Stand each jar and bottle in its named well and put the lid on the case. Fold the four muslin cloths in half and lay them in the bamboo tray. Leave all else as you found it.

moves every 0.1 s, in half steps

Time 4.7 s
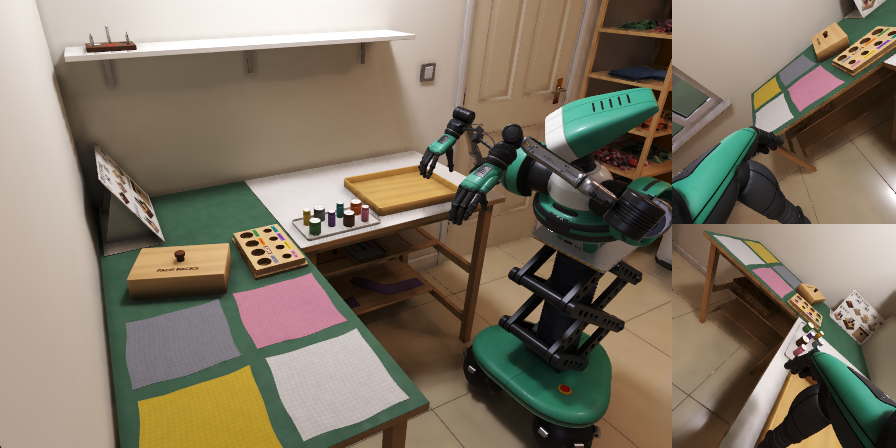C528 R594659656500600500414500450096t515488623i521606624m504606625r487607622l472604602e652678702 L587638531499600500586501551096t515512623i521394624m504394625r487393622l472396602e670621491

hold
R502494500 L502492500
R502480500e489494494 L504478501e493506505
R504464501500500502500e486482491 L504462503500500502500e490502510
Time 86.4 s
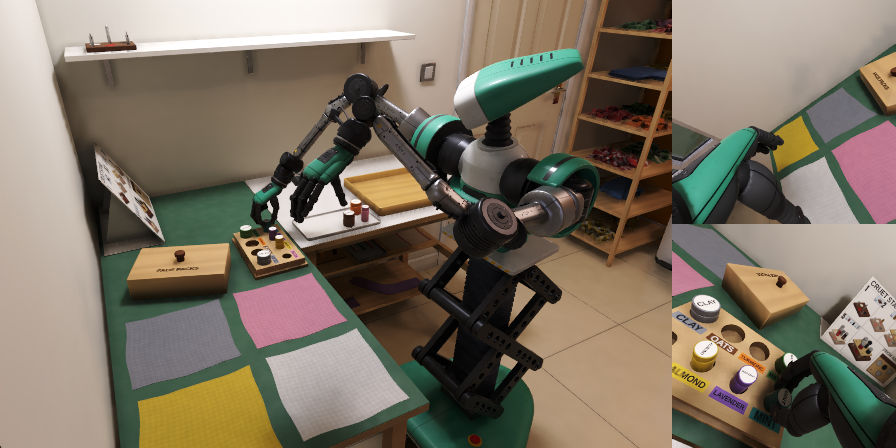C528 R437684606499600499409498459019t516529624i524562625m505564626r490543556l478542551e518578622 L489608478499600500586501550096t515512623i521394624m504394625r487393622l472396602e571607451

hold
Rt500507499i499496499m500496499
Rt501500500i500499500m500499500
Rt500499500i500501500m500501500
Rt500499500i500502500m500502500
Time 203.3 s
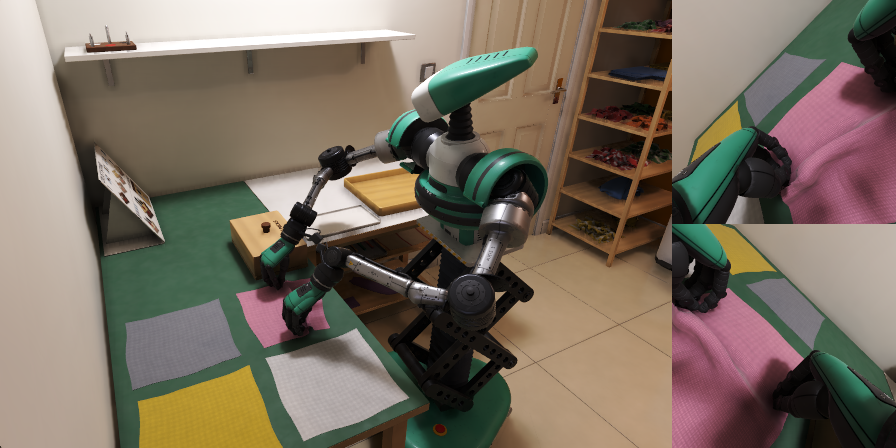C528 R454698533500600500417500445000t514541626i522550625m504549625r487547622l473549609e497641629 L474698489499600500596501529000t517451622i521437625m504456624r487448621l472448610e569650447

Rt504537483i497481491m501492496 Lt498504503i500503501r500504500
Rt505538481i497480490m501491495 Lt498501501i500504500r500503500
Rt506535482 Lt498500501i500505500
Li500506500
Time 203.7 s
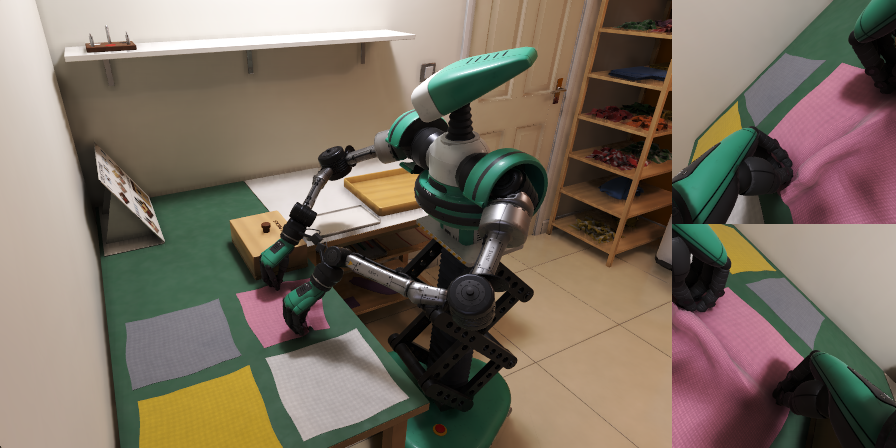C528 R454698533499600500417500445000t514546624i522550626m504549625r487547622l473549609e497641629 L474698489499600500596501529000t517452623i521439626m504455625r487452621l472451610e569650447

Li500507500
Li500508499
R500498500 L502500500i500510498
R500492500 L502496500i500511498
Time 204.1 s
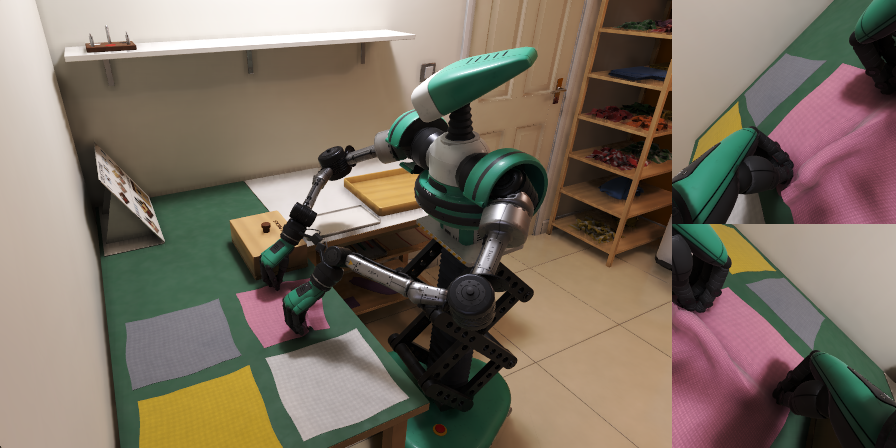C528 R454698533499600500417499445000t513547624i522550626m503549625r487547622l473549609e497641629 L474698489499600500596501530000t516452624i522442627m504455625r487453621l472451610e569650447

R500488500 L502492502
R500486500 L500488500t499498499i499509497
R500488500 L500486500t500485495i498512496m500502499
R500488500 L500486500t502473488i497518492m500505497
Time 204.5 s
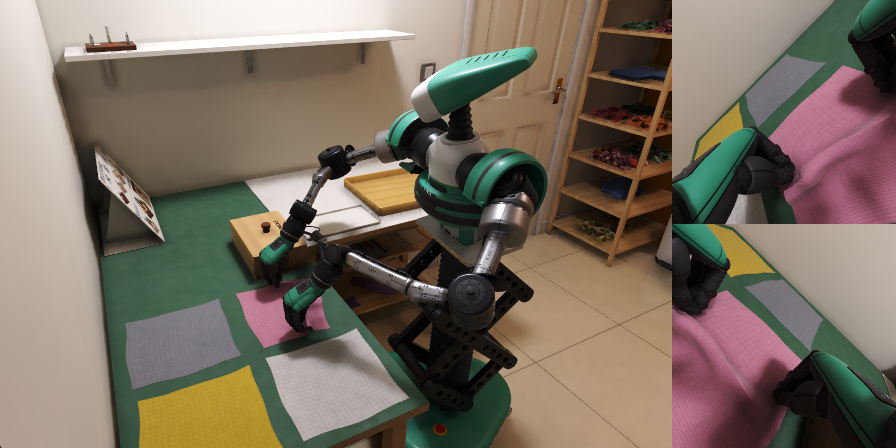C528 R454696533499600500417499445000t513547624i522550626m503549625r487547622l473549609e497640629 L474696489499600500596501529000t516454625i522445627m504455624r487453621l472451610e569649447

R500488500t502496500i499500500m501502500r500504500l500504500 L500488500t503467483i497522490m501507496
R500488500 L500488500t504468483m501506496
R500488500 L500488500
R500488500t502510496i499494497m500498499 L500488500
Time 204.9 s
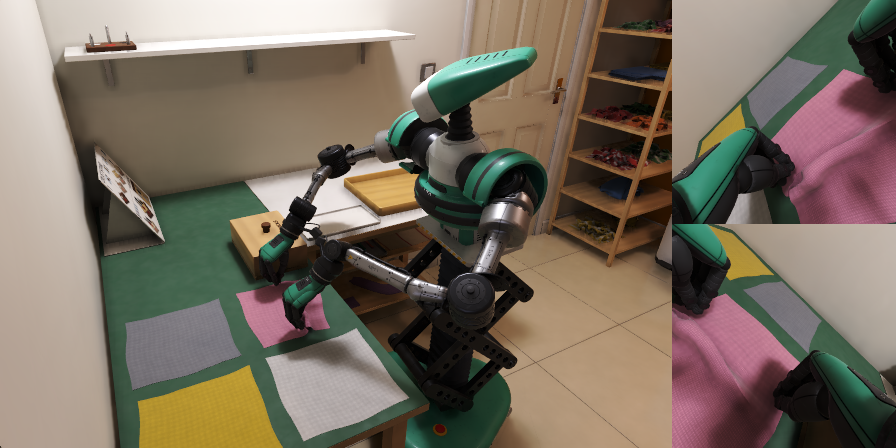C528 R454694533499600500417499445000t514542625i521551626m504550625r487550622l473552609e497639629 L474694489499600500596501530000t515448623i522444627m503457623r487453621l472451610e569649447

R500490500t502512496 L500490500t504473485
Rt501507498i499497499m500499500 Lt501510502i498505498m501493502r500496500l501496500
Rt501504499i500498499 Lt500511501i499504499
Rt501503499i500497499
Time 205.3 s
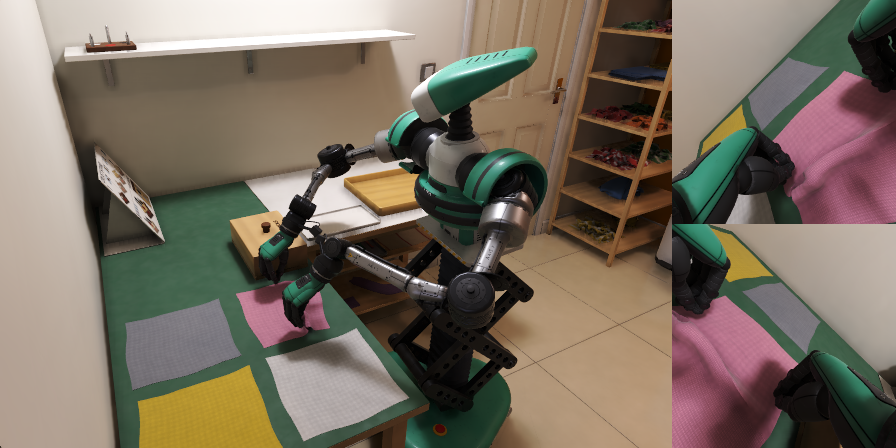C528 R454692533499600500417499445000t514543624i521552626m504550625r487551622l473553609e497639629 L474692489499600500596501530000t515450623i522444627m504456623r487451621l473449610e568648447

Rt501502499i500498499 Lt499505500i499506499m500495502
Rt501503498 Lt499502500
Lt499500499i499505498m499495502
Rt501504498i500497499 Lt499500500
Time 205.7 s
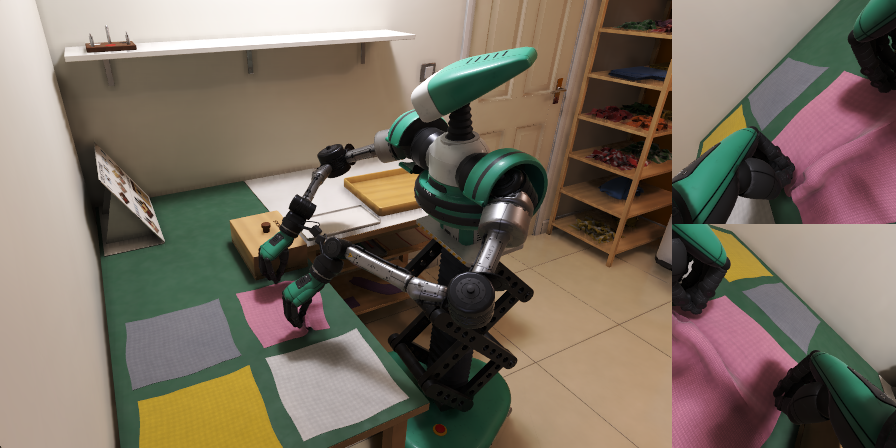C528 R454692533499600500417499445000t514542624i521552626m504550625r487551622l473553609e497639629 L474692489499600500596501530000t516454622i522446627m505456622r487449621l473447610e568648447

Rt501504499 Li500504499
R502500500t501497501i500505501m500506501r499507501l498506502 L502498500t499500500
R504502501500502500500t500479503i501520503m499521503r499518502l497518503 L502496500500502500500t499501499i500502499
R505504503500504500500t501469501i502537501m500531501r499535500l498529501 L500494500m499495503
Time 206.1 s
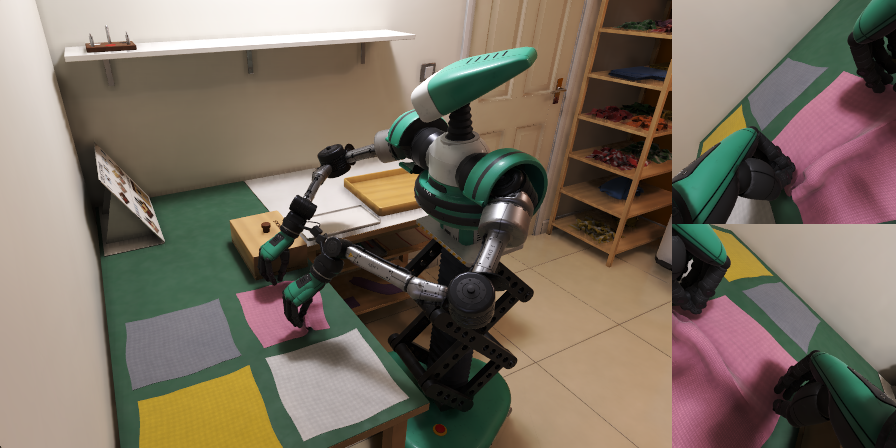C528 R454692533499600500416499445006t514537625i522558627m504558627r487558623l471561612e497639629 L474692489499600500596501529000t515454622i523446627m504455622r487449621l473447610e569648447

R505504503500504500500t500468499i500532498m500530499r501528499l500526499 L500490500500504500500
R505504503500506500500t500479498i499519497l503518497 L500490500m499494503
R507504504i498506498m500510499r501508499l502510497 L500490500500504500500t498501500i500501500
R505504503500504500500 L500492500500504498500
